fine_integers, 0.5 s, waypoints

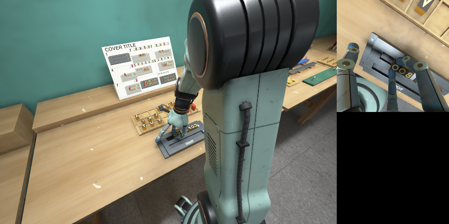R 262 -189 39, 7 16 -99, -38 -91 -17, 67, tips 0 -87 145, 16 8 147, -17 7 147. Base. Camera 27 146 577, 45 -57 -69, -78 -62 0
26169,-18946,3856,-29158,5815,-535,6664,0,-8745,14468,1638,757,14660,-1692,739,14677,0,0,0

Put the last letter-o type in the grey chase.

26156,-18901,3728,-29152,5811,-587,7273,0,-8768,14457,2043,960,14664,-2137,966,14552,2,-2,0
